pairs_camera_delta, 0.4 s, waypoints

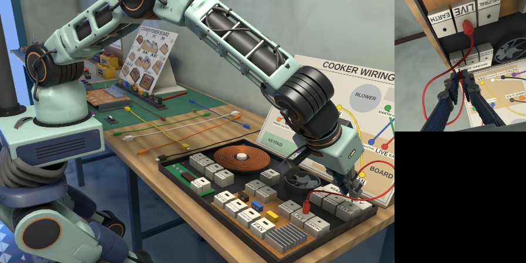R 305 113 713, 51 60 61, -55 -32 77, 11. Base. Camera 1257, 0 -93 -38

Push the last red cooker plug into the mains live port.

position x=+0 y=+7 z=+4 rotation rx=+1.1 ry=+0.0 rz=+0.0 grip=-11 | base forward=+0 left=+0 turn_left=+0.0
